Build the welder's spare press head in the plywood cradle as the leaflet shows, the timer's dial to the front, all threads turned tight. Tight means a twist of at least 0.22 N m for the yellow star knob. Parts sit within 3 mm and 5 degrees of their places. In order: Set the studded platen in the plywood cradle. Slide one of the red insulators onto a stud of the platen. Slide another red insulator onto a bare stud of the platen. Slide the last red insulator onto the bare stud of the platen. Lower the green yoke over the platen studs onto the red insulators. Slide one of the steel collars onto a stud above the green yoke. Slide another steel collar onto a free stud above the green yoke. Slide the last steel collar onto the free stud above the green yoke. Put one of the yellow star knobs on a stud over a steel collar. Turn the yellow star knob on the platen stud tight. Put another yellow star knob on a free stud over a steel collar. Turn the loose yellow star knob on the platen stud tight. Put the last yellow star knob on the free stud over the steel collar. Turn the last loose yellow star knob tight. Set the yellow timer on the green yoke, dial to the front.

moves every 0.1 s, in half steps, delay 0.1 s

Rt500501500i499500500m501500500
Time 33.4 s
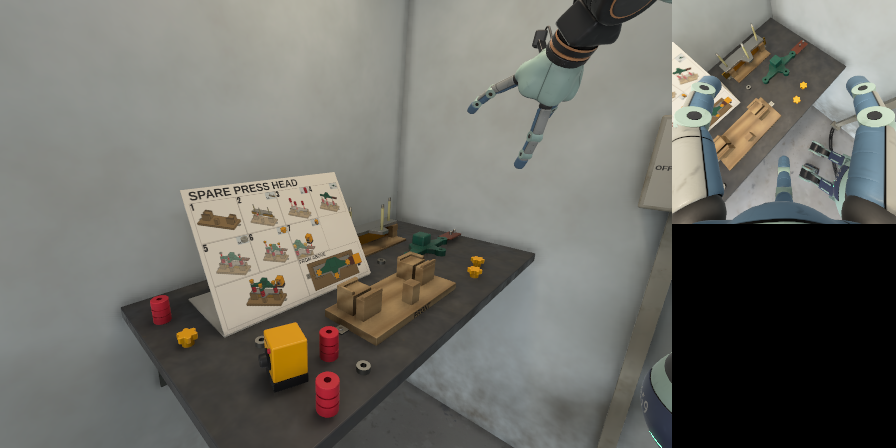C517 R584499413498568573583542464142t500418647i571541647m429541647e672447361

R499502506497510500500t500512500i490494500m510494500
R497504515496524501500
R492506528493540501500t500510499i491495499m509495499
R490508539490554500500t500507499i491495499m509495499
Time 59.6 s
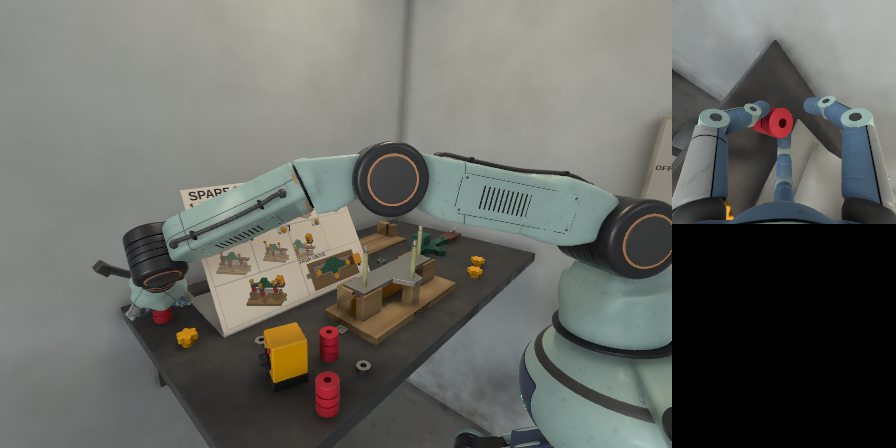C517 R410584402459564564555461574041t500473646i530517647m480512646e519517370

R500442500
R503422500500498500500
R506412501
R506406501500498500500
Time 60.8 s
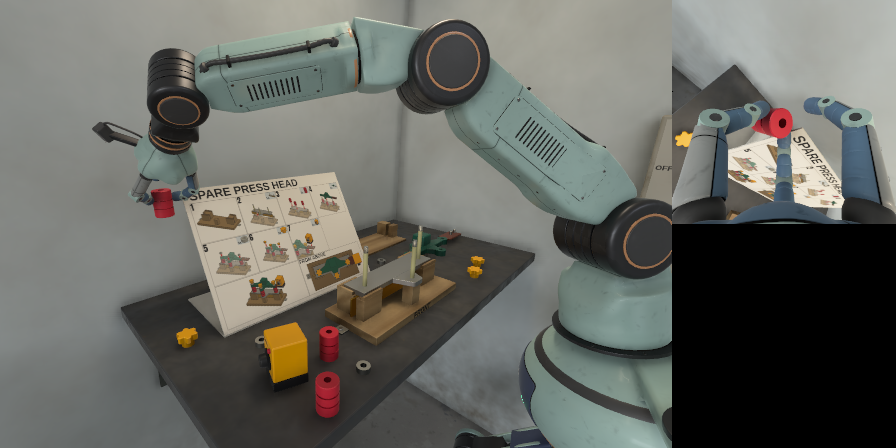C517 R421524404449565556542461582041t500473646i530517647m480512646e540477376

R568412514498472501500
R576424517499468498500
R586434520499466498500
R593446522499462498500
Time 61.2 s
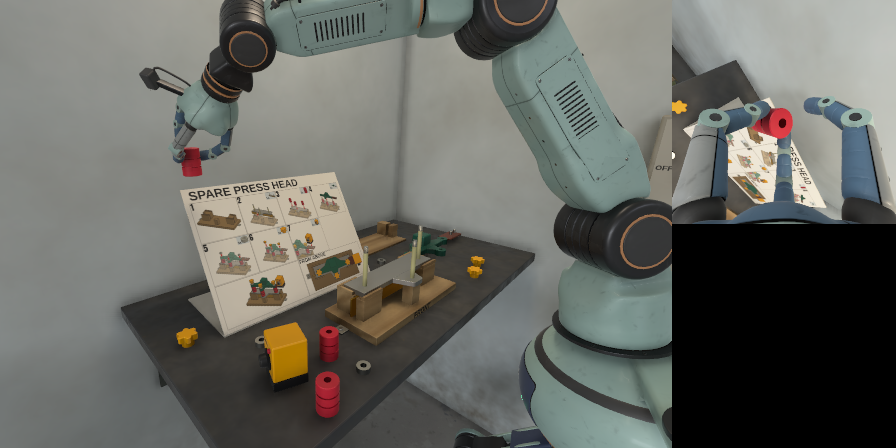C517 R437506407437564543522461590041t500473646i530517647m480512646e563458382

R600462521499458498500
R603476522497456497500
R599488523497458497500
R589496520499462498500
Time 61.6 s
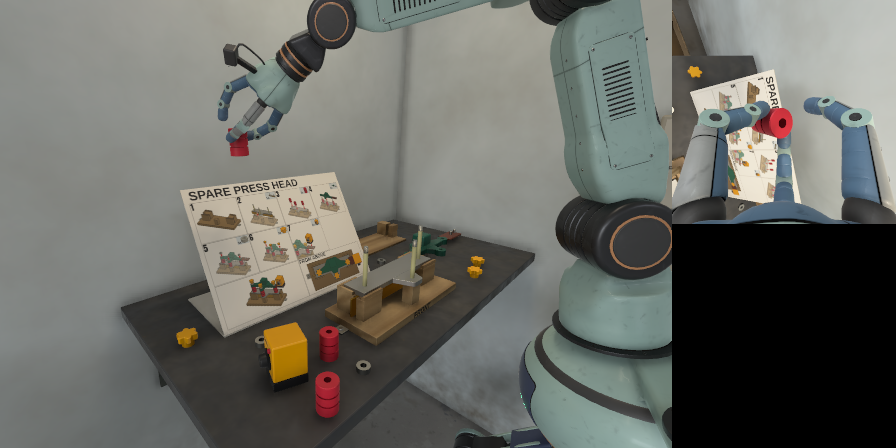C517 R459500411427565521492462592041t500473646i530517647m480512646e589448384

R585500521499464498500
R585504521499464498500
R586504520499462498500
R593506519499458498500
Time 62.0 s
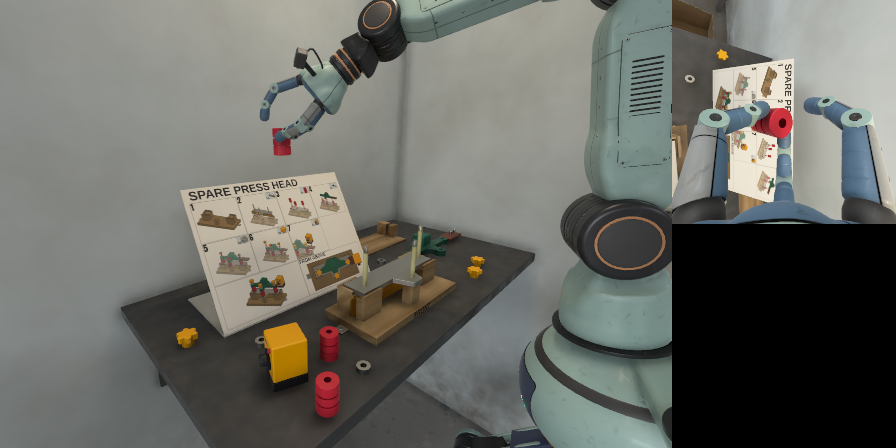C517 R477501416424565501468462587041t500473646i530517647m480512646e603446379

R600508521497454500500
R600514521497452500500
R599526523499454498500
R596540522499456498500
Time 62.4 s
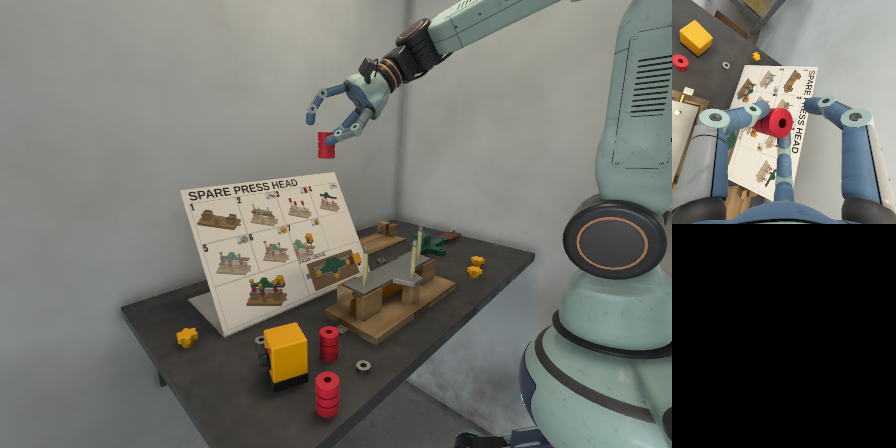C517 R500504420427564475442462572041t500473646i530517647m480512646e604446373

R588556519499460498500
R575574516499466498500
R559586511499472498500
R539584507499480498500
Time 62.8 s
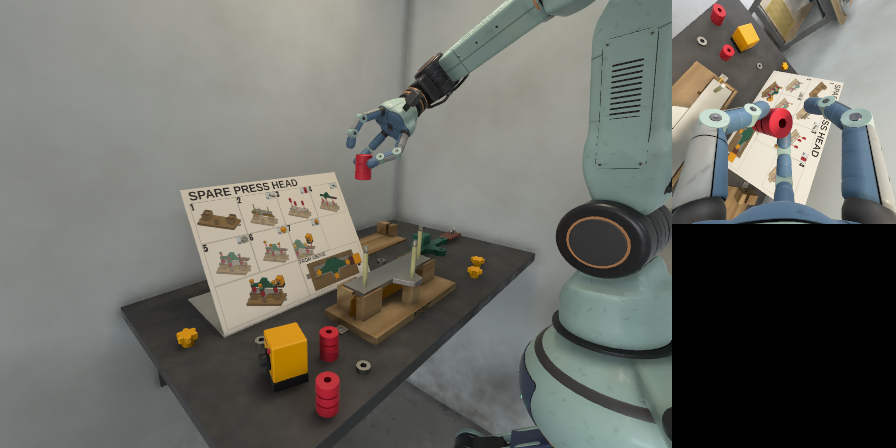C517 R516519423435564459426461555041t500473646i530517647m480512646e597446379

R521574503500490497500
R508558501500496497500
R504542499
R500522500
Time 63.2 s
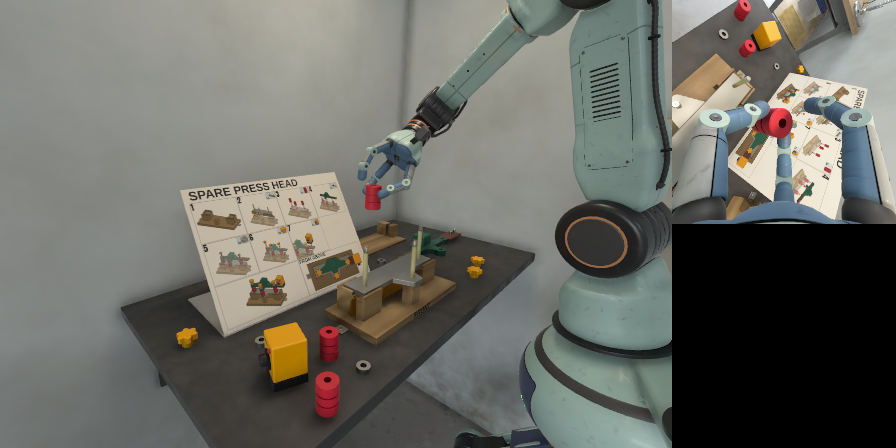C517 R519532424438564455424462552041t500473646i530517647m480512646e593447385

R500508500
hold
hold
B499499500
B495496500
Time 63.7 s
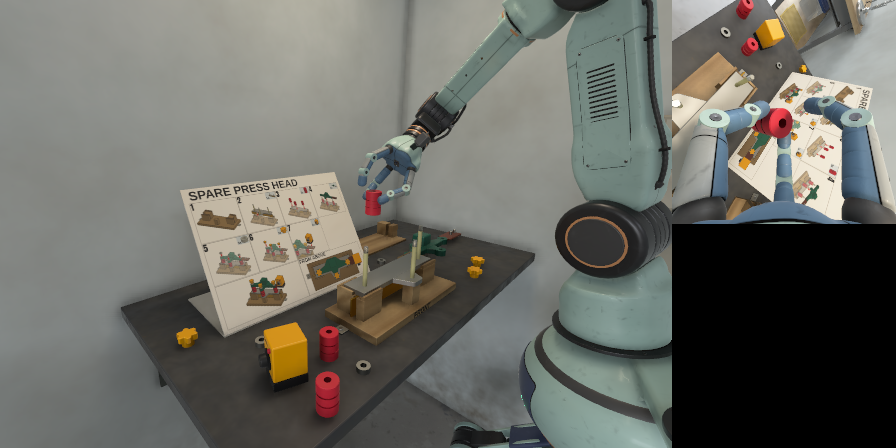C517 R519533424438564455423462552041t500473646i530517647m480512646e593448386

B489489500
B482481500
B476474500
B471470500
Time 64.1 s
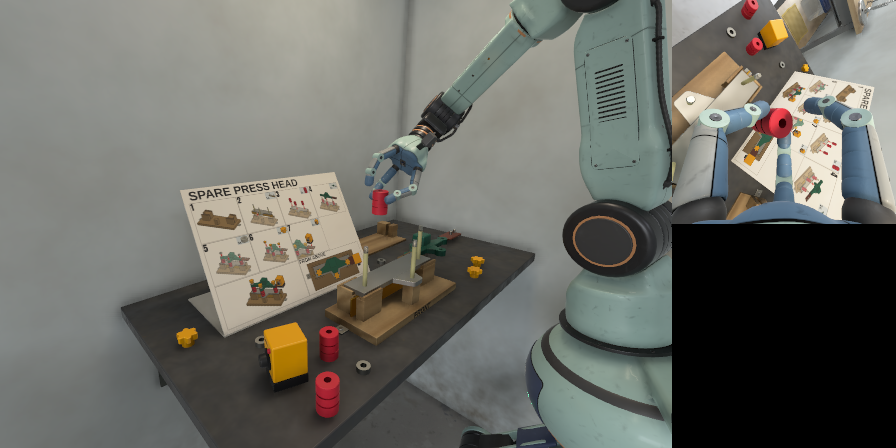C517 R526533426438565455423462552041t500473646i530517647m480512646e603448389

B471469500
B473471500
B477475501
B483482501
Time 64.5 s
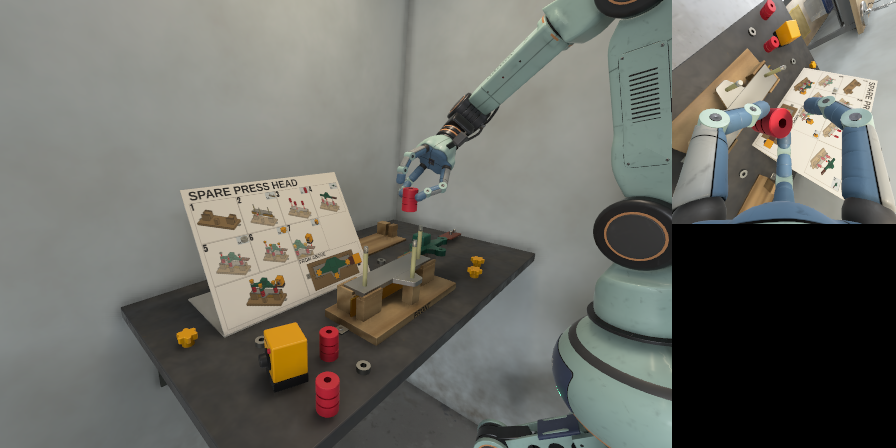C517 R544533433438564455423462552041t500473646i530517647m480512646e619448395

B490490500
hold
hold
hold
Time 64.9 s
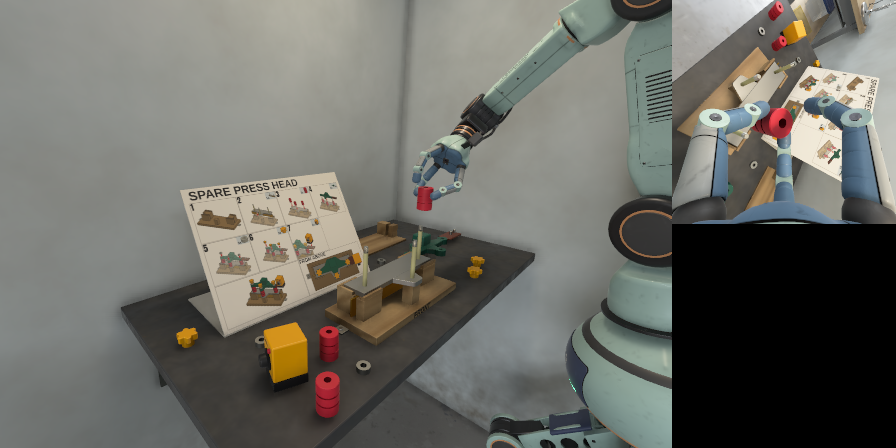C517 R549533434438564455423462552041t500473646i530517647m480512646e622448396

hold
hold
hold
hold
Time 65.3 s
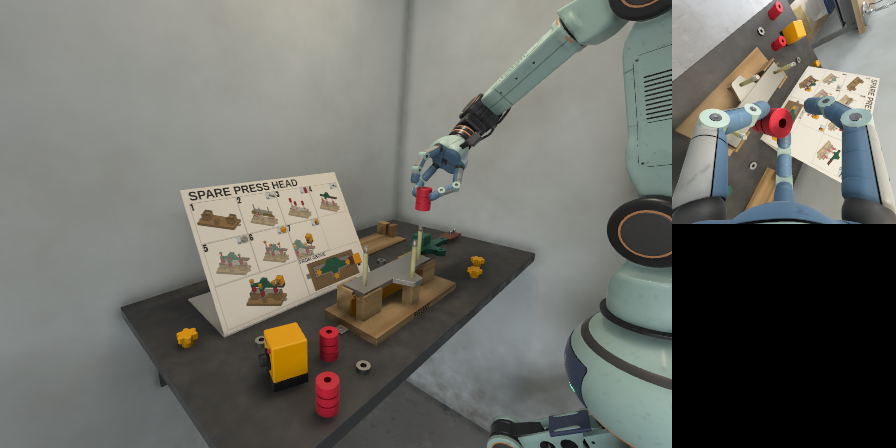C517 R548533434438564455423462552041t500473646i530517647m480512646e622448396

R503516500
R504530502
R503534503
R501530502
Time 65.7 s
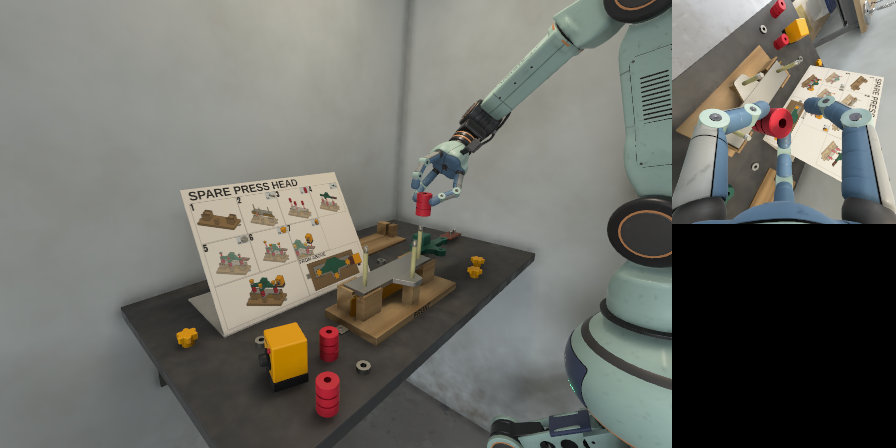C517 R549538434438564455423462552041t500473646i530517647m480512646e621448399

R502520499
hold
hold
hold
hold
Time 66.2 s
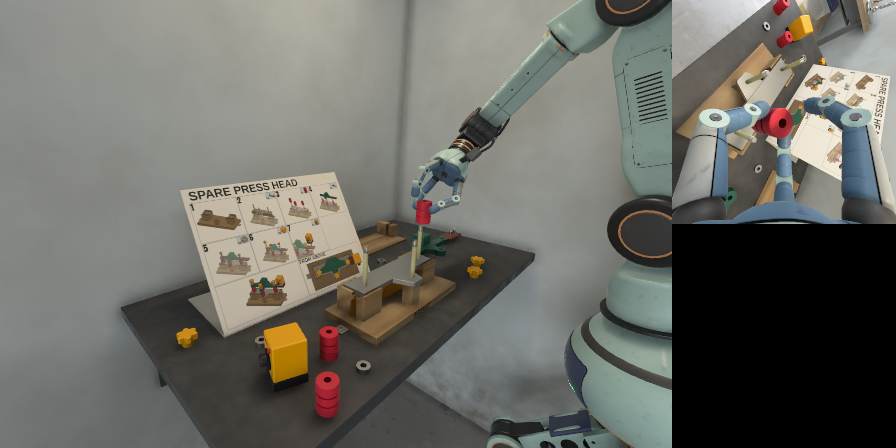C517 R549540434438564455423462552041t500473646i530517647m480512646e620449400

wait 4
R498502501
hold
hold
hold
R503504516
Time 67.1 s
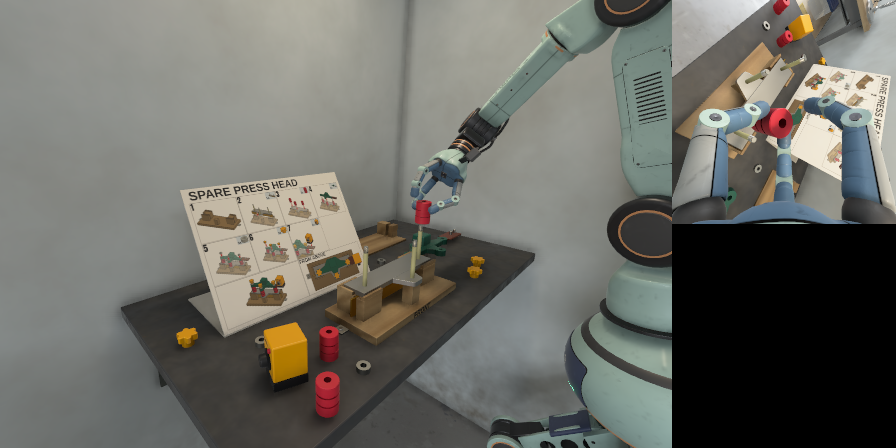C517 R549541434438564455423462552041t500473646i530517647m480512646e620449400

R504510530
R505514537497500500500
R504512533
R504512520
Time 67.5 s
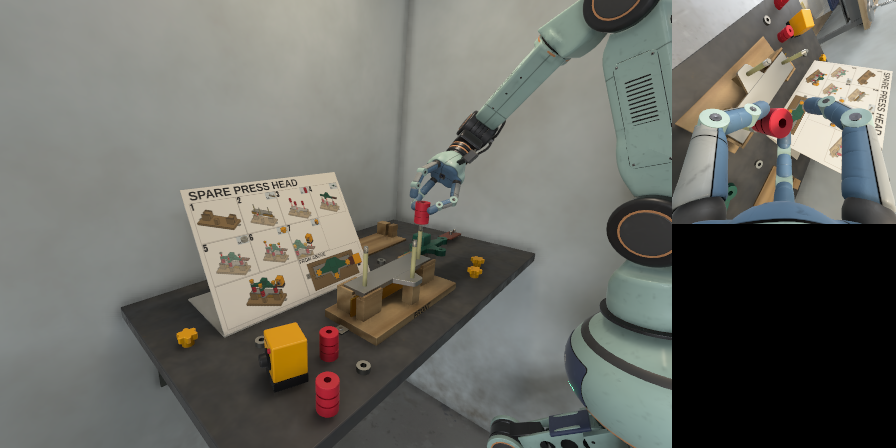C517 R550543441438564455423463552041t500473646i530517647m480512646e617451406

R502512509
R501512502
R500514500
R500520500
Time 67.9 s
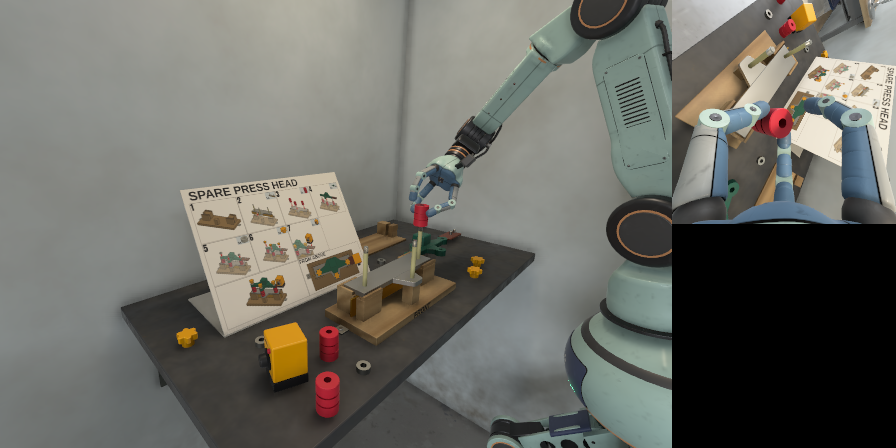C517 R550545442438564455423463552041t500473646i530517647m479512646e616451409

R500530500
R500546500
R500558500
R500562500
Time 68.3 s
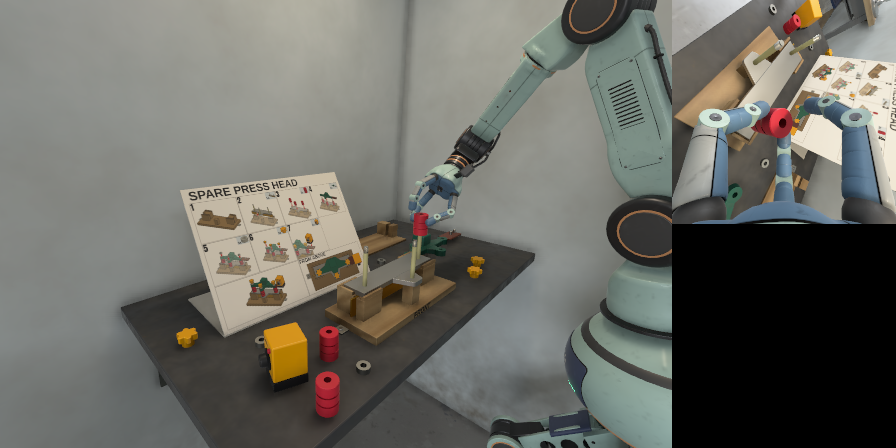C517 R550554442438564454423463552041t500473646i530517647m479512646e613454414

R500560500
R500546500
R500530500
R500514500
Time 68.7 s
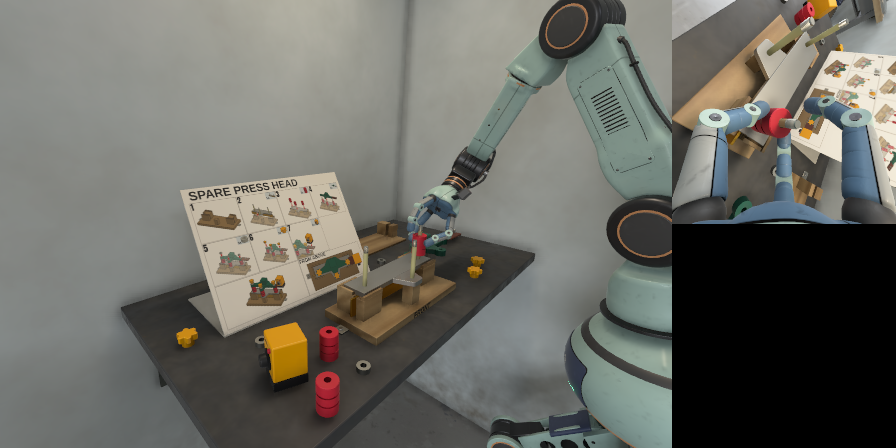C517 R550565442438564454423463552041t500473646i530517647m480512646e610458421

R500504500
hold
hold
Rt500501500m499500500
Rt500501500m501500500
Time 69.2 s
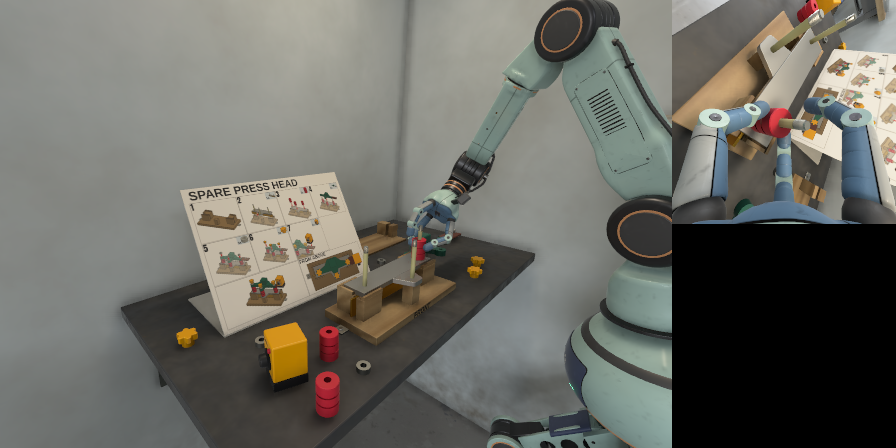C517 R550566442438564455423463552041t500472646i530517647m479512646e609458421

Rt500498500i502501500m498501500
R500496500t500496500i504502500m497502500
R500482500t500495500i503502500m496502500
R500466500i499499500m493504500
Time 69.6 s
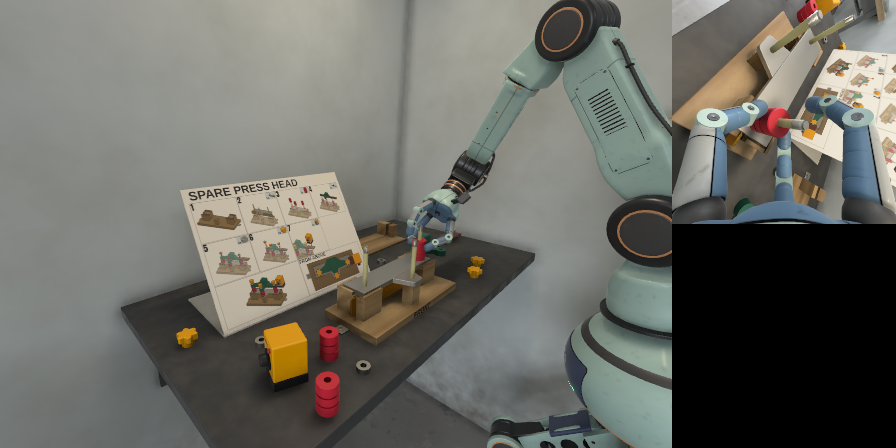C517 R550565442438564455423463552048t500469646i533519647m476514646e610457420

R500456500t500497500
R500456500
R500472500m498501500
hold
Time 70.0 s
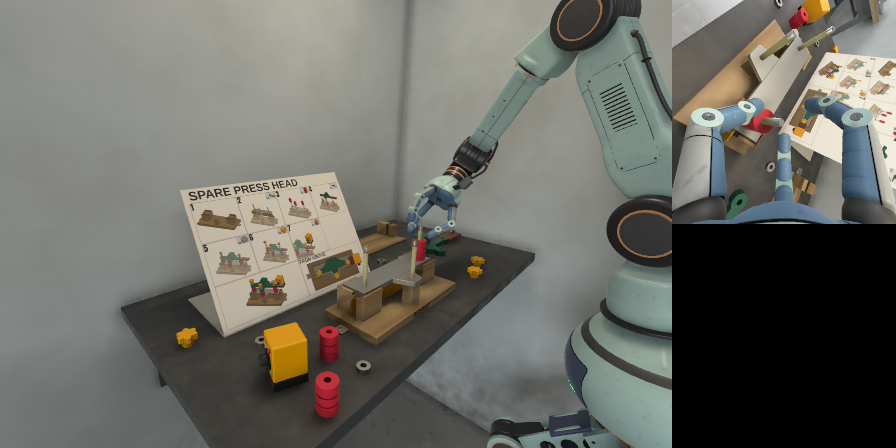C517 R550556442438564455423463552053t500466646i531517647m471517646e613454414

hold
Rm499500500
Rt500494500i505503500m494503500
Rt500482500i515509500m484509500
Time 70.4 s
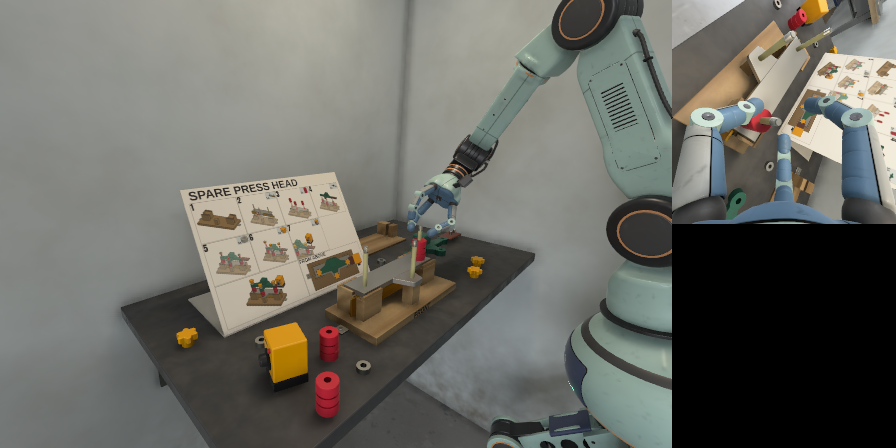C517 R550556442438564455423463552056t500464646i531518647m469518646e613454414

Rt500471500i525515500m475515500
Rt500465500i531518500m469518500
Rt500469500i524514500m475514500
Rt500483500i517510499m483510499
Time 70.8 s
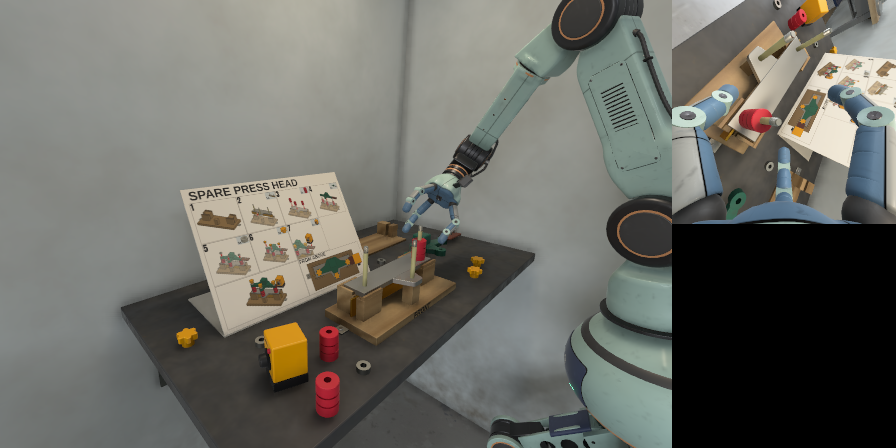C517 R550556442438564455423463552131t500425647i563536648m437536647e613454415

Rt500493499
hold
hold
R499480498t500505500i495497500m506497500
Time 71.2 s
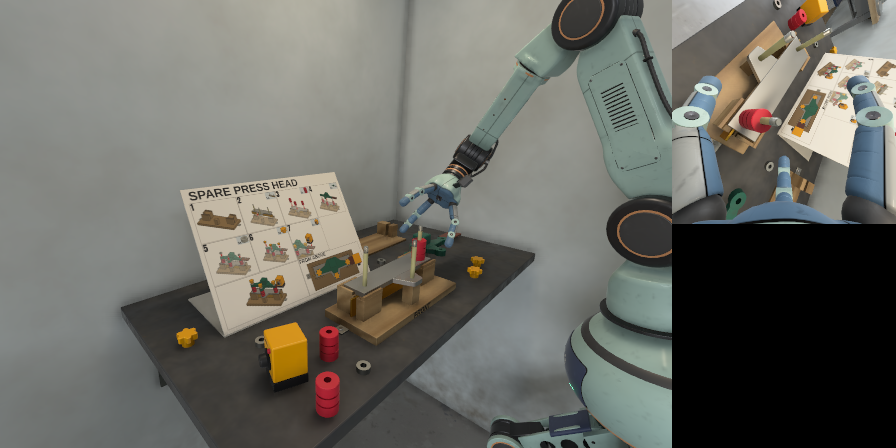C517 R550556442438564455423463552142t500418646i571541647m429541646e613454415

R495458491500502500500t500514500i489494500m511494500
R483444473500504500500m510494500
R469442453500506500500t500509500i491495499m509494500
R457450432500508500500t500505500i491495499m510494500
